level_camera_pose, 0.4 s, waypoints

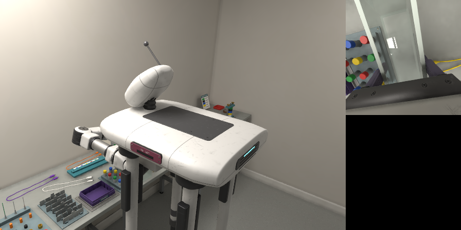R -213 888 1430, -14 99 10, 62 1 78, 86. Base. Camera 966, 2 35 94, 100 -6 0
R447722608486599510562501578086 B500500500

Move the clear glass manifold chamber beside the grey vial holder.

R447722607486599510562500579076
